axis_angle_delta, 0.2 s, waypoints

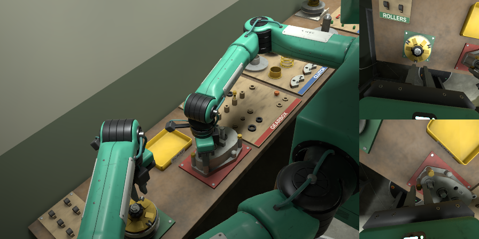R 427 109 78, -1 0 -100, 73 -68 0, 19. L 438 359 175, 0 0 -100, -1 -100 0, 19. Base. Camera -32 628 880, 54 -51 -67, -75 -66 -10

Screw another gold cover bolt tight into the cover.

right position: 0.0 0.0 0.0; rotation: 0.00 0.00 1.00 20.5; gripper: 0.0
left position: 0.0 0.0 0.0; rotation: 1.00 0.01 0.03 0.1
base: 0.0 0.0 0.0
